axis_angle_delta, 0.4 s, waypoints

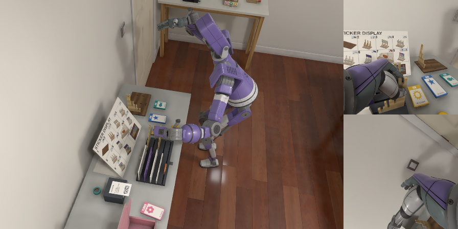R 458 -152 531, 58 81 6, 79 -54 -29, 96, tips 15 -12 123, 21 106 124, 4 106 125, -13 107 122. L 478 429 148, -5 -57 -82, -99 15 -4, 15, tips 15 -32 124, 24 -63 125, 6 -62 125, -10 -40 66. Base. Camera 492 1613 1675, -4 -65 -76, -100 1 5

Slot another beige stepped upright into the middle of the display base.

right position: 0.0 0.0 0.0
left position: 0.0 0.0 0.0; gripper: 0.7; thumb: 0.0 -0.4 0.0; index: 0.0 0.4 0.0; middle: 0.0 0.4 0.0; ring: 0.0 0.0 0.1
base: 0.0 0.0 0.0
